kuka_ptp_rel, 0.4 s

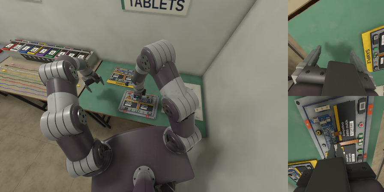R joints -21 31 14 111 -1 24 137, 398 -63 49, 0 -1 -100, -90 44 0, 9. L joints 6 37 25 67 0 51 23, 546 243 87, 1 0 -100, 50 -87 1, 94. Torso joints 678. Base. Camera 10 -13 719, 51 -11 -85, -21 -98 0

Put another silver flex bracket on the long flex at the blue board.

R: PTP_REL {A1 -0.09, A2 0.73, A3 0.24, A4 -0.46, A5 0.01, A6 -0.40, A7 -0.18}
R: GRIP(6.0)
